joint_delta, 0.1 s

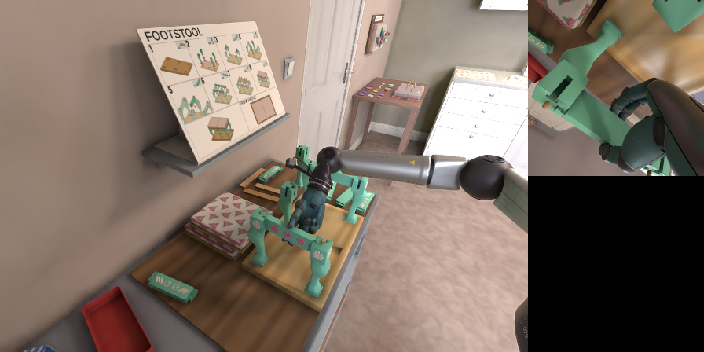R joints 71 97 86 67 141 -81 -96, 572 -143 190, 13 99 3, 6 2 -100, 33, tips 15 22 124, 24 70 125, 7 69 125, -10 43 56, -22 42 51. Torso joints 742. Base. Camera 471 314 659, 30 -78 -55, -93 -36 1

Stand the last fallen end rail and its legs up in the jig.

R489494498483498482492485t500524493i499488497m500488495r500500500l500500500 B500500500
